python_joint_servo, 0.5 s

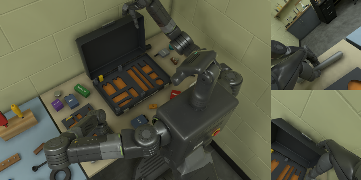R joints 82 6 -27 73 25 -111 26, 600 -114 401, 0 0 -100, 100 0 0, 96, tips 15 -12 123, 21 106 124, 4 106 125, -13 107 122, -28 104 102. L joints 86 64 -123 120 101 -81 -129, 203 307 19, 0 0 -100, 100 -1 0, 17, tips 15 -29 125, 24 -61 126, 7 -61 126, -10 -40 66, -22 -39 59. Torso joints 355. Base. Camera -266 476 1268, 46 -33 -82, -58 -81 0
right.servo_j([1.429, 0.106, -0.476, 1.279, 0.428, -1.936, 0.450])
right.gripper.move(0.096)
right.move_thumb(0.015, -0.012, 0.123)
right.move_index(0.021, 0.106, 0.124)
right.move_middle(0.004, 0.106, 0.125)
right.move_ring(-0.013, 0.107, 0.122)
right.move_little(-0.028, 0.104, 0.102)
left.servo_j([1.509, 1.116, -2.152, 2.090, 1.754, -1.408, -2.260])
left.gripper.move(0.017)
left.move_thumb(0.015, -0.029, 0.125)
left.move_index(0.024, -0.061, 0.126)
left.move_middle(0.007, -0.061, 0.126)
left.move_ring(-0.010, -0.040, 0.066)
left.move_little(-0.022, -0.039, 0.059)
torso.move(0.355)
base.move(0.000, 0.000, 0.000)

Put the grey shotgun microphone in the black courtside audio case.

right.servo_j([1.429, 0.107, -0.476, 1.280, 0.429, -1.937, 0.450])
left.servo_j([1.532, 1.132, -2.140, 2.111, 1.769, -1.436, -2.253])
left.gripper.move(0.000)
left.move_thumb(0.017, -0.051, 0.118)
left.move_index(0.022, -0.051, 0.121)
left.move_middle(0.006, -0.051, 0.121)
left.move_ring(-0.010, -0.040, 0.060)
left.move_little(-0.021, -0.040, 0.055)
